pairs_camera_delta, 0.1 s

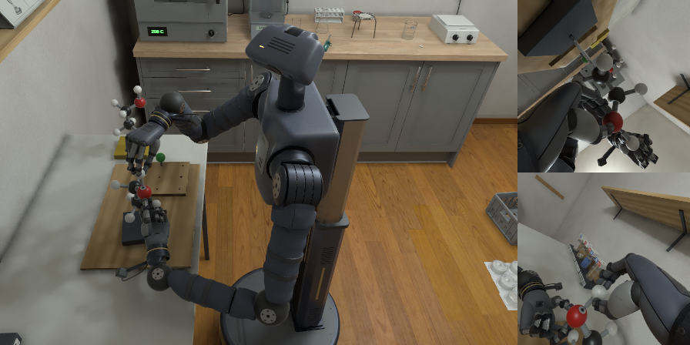R -328 -7 1116, -26 95 15, -34 6 -94, 21, tips 15 27 124, 24 62 125, 6 63 126, -10 43 56, -22 42 51. L -328 85 1170, -13 -98 -14, 21 11 -97, 17, tips 15 -31 124, 23 -63 125, 6 -64 125, -10 -40 66, -22 -39 59. Base. Camera 1038, 4 -76 -65

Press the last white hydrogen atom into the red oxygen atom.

R: position x=+1 y=+3 z=+0 rotation rx=+0.5 ry=-0.3 rz=+0.3 grip=-15 thumb thumb_x=+1 thumb_y=+12 thumb_z=-3 index index_x=-1 index_y=-6 index_z=-2 middle middle_x=+0 middle_y=-5 middle_z=-2 ring ring_x=+0 ring_y=+0 ring_z=+0 little little_x=+0 little_y=+0 little_z=+0 | L: position x=+0 y=-1 z=-1 rotation rx=+0.1 ry=+0.0 rz=+0.0 grip=-2 thumb thumb_x=+0 thumb_y=-1 thumb_z=+0 index index_x=+0 index_y=+0 index_z=+0 middle middle_x=+0 middle_y=+4 middle_z=-1 ring ring_x=+0 ring_y=+0 ring_z=+0 little little_x=+0 little_y=+0 little_z=+0 | base forward=+0 left=+0 turn_left=+0.0
